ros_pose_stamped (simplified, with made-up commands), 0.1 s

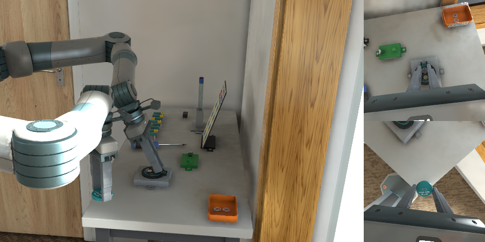R 481 -91 69, 0 0 -100, 54 -84 0, 55. L 625 107 45, 42 -4 -91, -9 -100 0, 19. Base. Camera 671 -1035 623, 2 94 -35, 100 -1 3
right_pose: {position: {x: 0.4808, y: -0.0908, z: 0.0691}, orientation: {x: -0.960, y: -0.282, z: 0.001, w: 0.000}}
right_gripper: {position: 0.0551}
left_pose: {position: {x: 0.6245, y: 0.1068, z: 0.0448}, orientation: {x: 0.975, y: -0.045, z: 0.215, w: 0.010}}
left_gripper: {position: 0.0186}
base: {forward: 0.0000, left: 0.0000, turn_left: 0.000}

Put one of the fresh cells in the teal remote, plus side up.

right_pose: {position: {x: 0.4807, y: -0.0909, z: 0.0692}, orientation: {x: -0.959, y: -0.282, z: 0.000, w: 0.001}}
right_gripper: {position: 0.0450}
left_pose: {position: {x: 0.6242, y: 0.1066, z: 0.0448}, orientation: {x: 0.975, y: -0.045, z: 0.215, w: 0.010}}
left_gripper: {position: 0.0286}
